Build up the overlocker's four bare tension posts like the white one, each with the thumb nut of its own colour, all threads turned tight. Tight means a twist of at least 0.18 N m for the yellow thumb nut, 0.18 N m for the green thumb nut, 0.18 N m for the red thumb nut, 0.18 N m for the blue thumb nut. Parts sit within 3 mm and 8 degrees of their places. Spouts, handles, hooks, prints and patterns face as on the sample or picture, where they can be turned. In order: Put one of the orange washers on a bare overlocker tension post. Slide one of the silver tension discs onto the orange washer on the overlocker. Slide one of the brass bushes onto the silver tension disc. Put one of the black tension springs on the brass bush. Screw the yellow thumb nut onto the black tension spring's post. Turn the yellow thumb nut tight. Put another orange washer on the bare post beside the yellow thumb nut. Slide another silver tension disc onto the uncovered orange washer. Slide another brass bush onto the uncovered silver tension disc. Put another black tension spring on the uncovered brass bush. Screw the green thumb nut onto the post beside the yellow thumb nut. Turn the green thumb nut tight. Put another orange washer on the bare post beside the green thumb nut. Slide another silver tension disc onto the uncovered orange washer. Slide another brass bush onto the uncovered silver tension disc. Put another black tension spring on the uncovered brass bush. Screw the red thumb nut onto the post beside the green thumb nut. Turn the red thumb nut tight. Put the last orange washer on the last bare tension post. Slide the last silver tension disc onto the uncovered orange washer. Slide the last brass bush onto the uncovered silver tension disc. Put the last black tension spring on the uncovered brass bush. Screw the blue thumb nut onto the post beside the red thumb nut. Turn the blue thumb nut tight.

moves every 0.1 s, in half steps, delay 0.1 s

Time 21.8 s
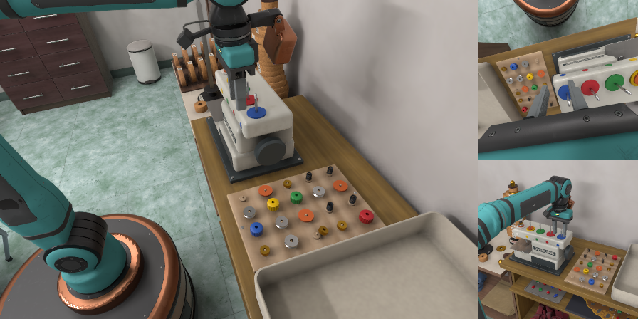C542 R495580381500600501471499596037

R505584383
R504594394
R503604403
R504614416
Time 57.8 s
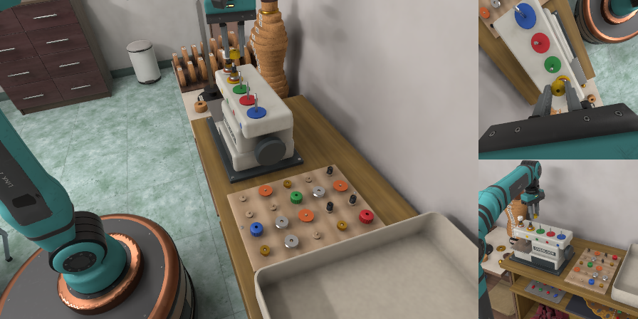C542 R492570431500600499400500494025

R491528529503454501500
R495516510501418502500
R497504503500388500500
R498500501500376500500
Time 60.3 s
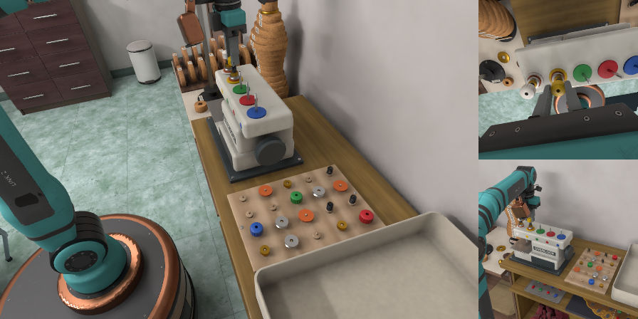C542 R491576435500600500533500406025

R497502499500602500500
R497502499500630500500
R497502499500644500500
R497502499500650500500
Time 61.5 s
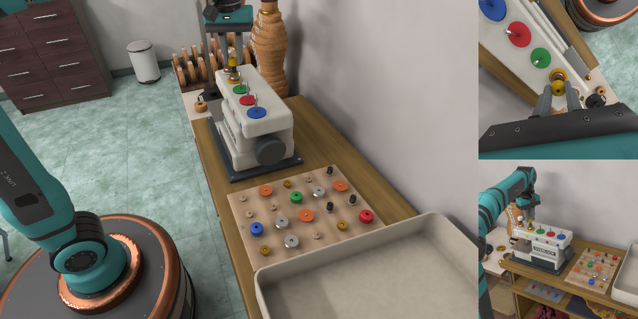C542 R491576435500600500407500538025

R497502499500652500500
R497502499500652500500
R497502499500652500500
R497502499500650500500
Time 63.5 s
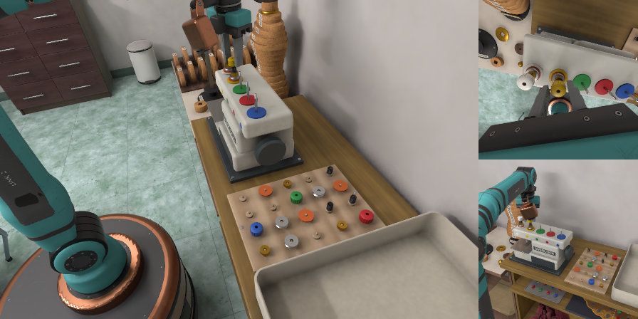C542 R491576435500600500566500425034

R497498499500492500500
R497496499500478500500
R497496499500448500500
R498496501500410500500
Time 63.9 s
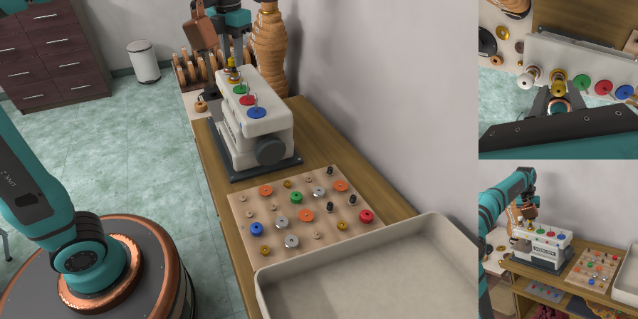C542 R491576435500600500574500432034

R498496501500378500500
R498498501500360500500
R499498498500354500500
R499498498500352500500
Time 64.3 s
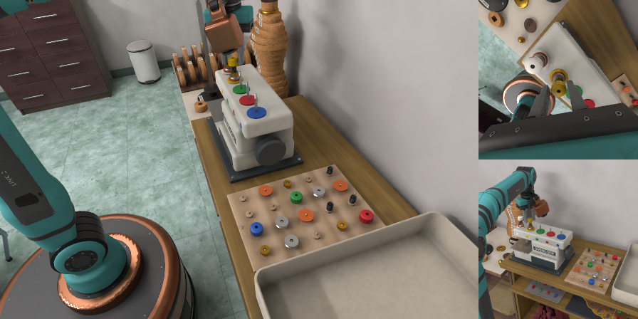C542 R491576435500600500600500497034

R499498498502352499500
R497498499502352499500
R497498499502352499500
R497498499500352500500
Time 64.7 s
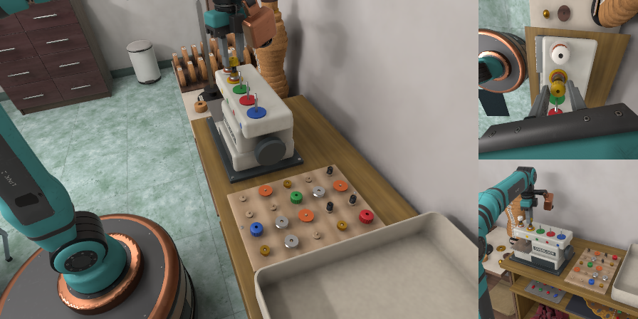C542 R491576435500600500570500572034

R497498499500352500500
R497498499500352500500
R497496499502352499500
R497496499502352499500
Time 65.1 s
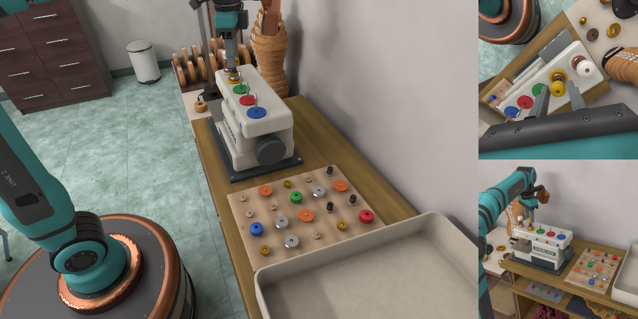C542 R491576435500600499495501600034

R499498498502352499500
R499498498500352500500
R499498498500352500500
R497498499500352500500
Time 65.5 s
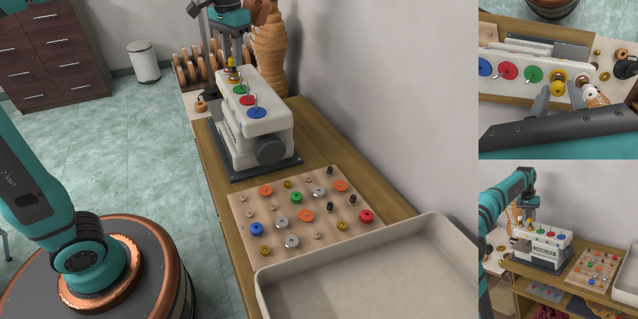C542 R491576435500600500423500564034

R497498499500352500500
R497498499500352500500
R499498498501350502500
R500498500501350502500
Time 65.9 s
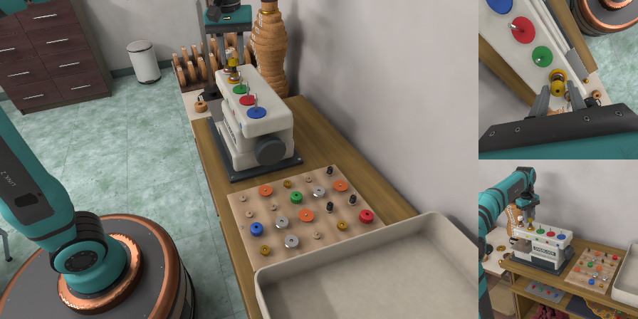C542 R491576435500600500401500487034

R500498500501352502500
R497498499500352500500
R497496499500352500500
R497496499500352500500
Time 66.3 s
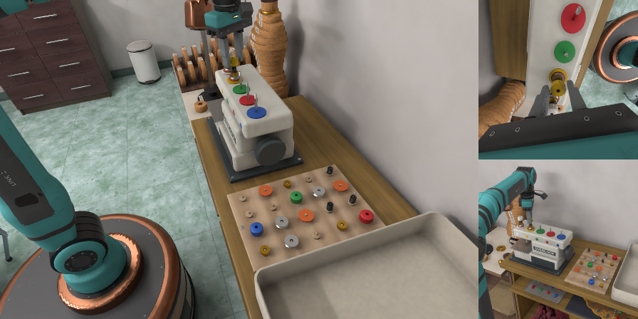C542 R491576435500600500443500418034

R497498499500352500500
R499498498500352500500
R499498498500376500500
R500498500500420500500
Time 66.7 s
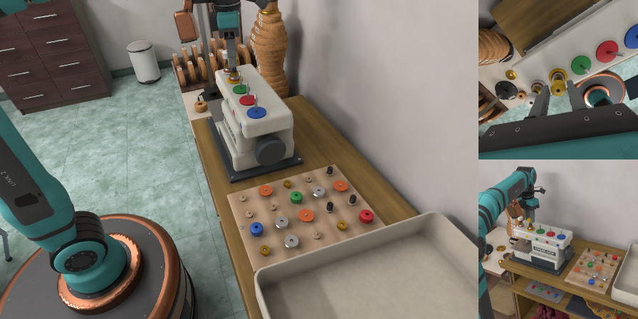C542 R491576435500600500519500402034

R498498501
hold
hold
hold
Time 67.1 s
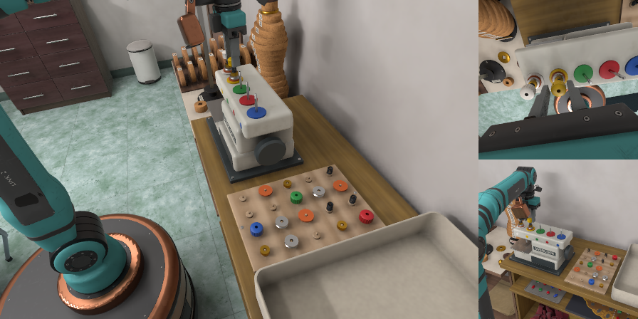C542 R491576435500600500535500407034

R497498499500500500466
hold
hold
hold
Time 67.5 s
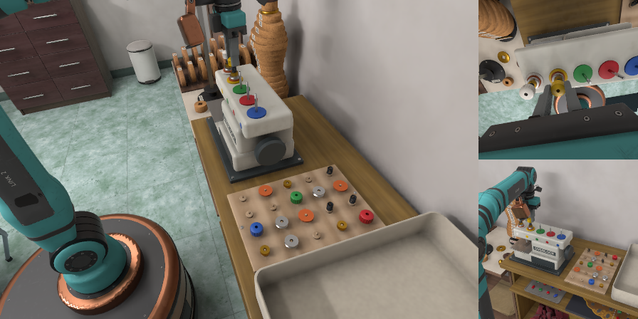C542 R491576435500600500536500407024

R497498499500506500500
R498498501500542500500
R498498501500584500500
R498498501500620500500
R498498501500638500500
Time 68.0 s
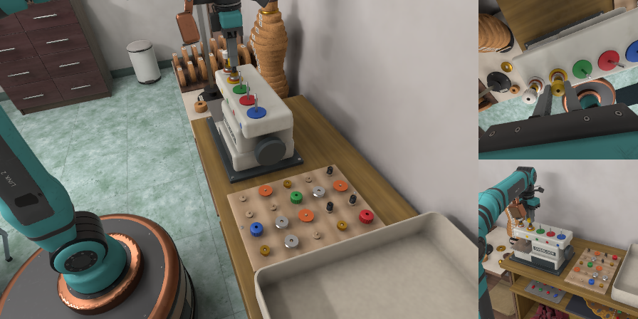C542 R491576435500600500500500400024

R497498499500646500500
R497498499500650500500
R497498499500650500500
R497498499500650500500
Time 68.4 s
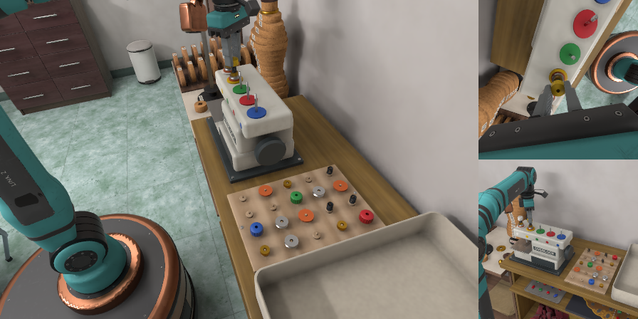C542 R491576435500600500427500432024

R497498499500650500500
R497498499500650500500
R497498499500650500500
R497498499500650500500
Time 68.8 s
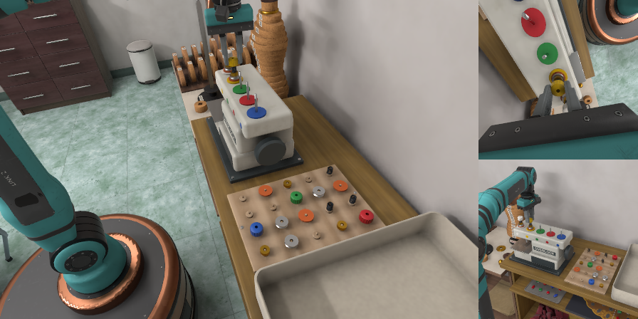C542 R491576435500600500400500508024

R497498499500650500500
R497498499500652500500
R497498499500650500500
R497498499500650500500
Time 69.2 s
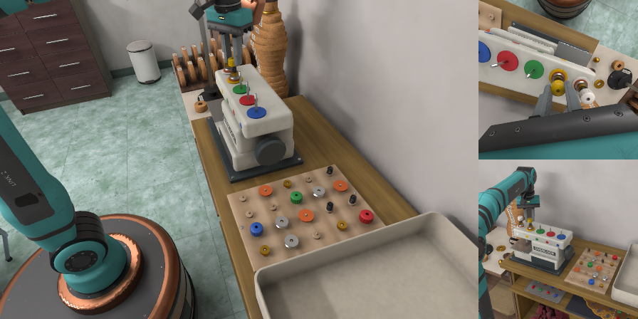C542 R491576435500600500439500580024

R496498499500650500500
R496498499500650500500
R496496499500650500500
R496496499500650500500
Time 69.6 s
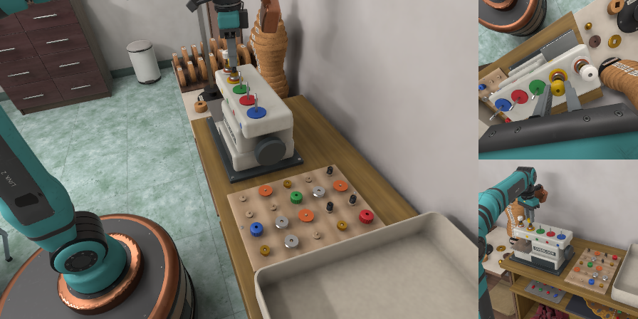C542 R491576435500600500518500598024

R496496499500650500500
R496496499500650500500
R496496499500652500500
R496496501500652500500
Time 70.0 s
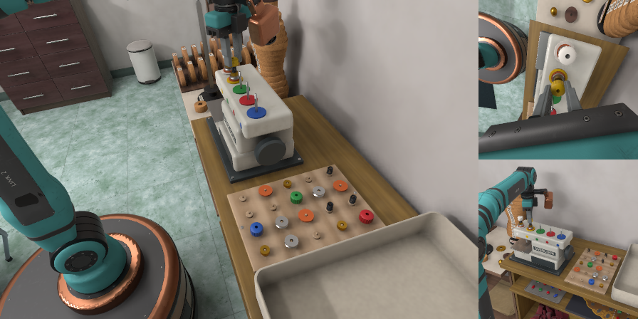C542 R491576435500600500585500552024

R496496501500650500500
R498496501500650500500
R498496501500650500500
R498496501500644500500
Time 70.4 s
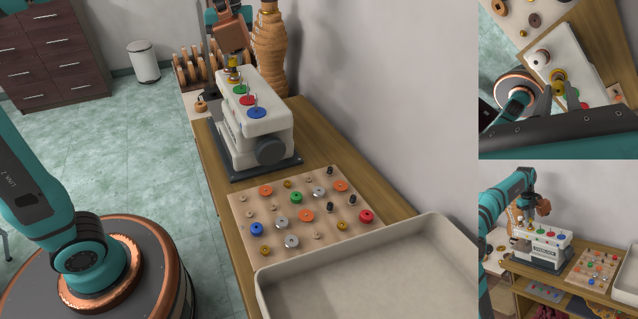C542 R491576435500600500596500471024

R498496501500616500500
R498496501500580500510
R498496501500544500500
hold
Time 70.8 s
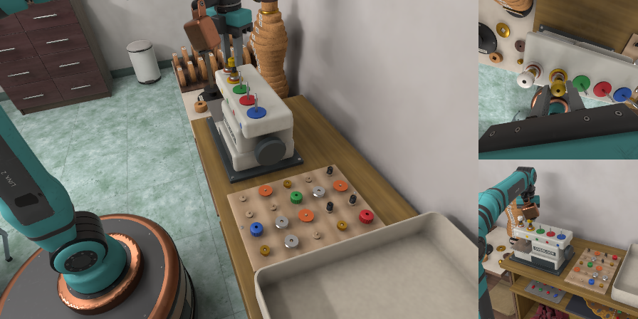C542 R491576435500600500568500427034

R497498499
R497498499500500500500
R497498499500486500500
R497500499500466500500
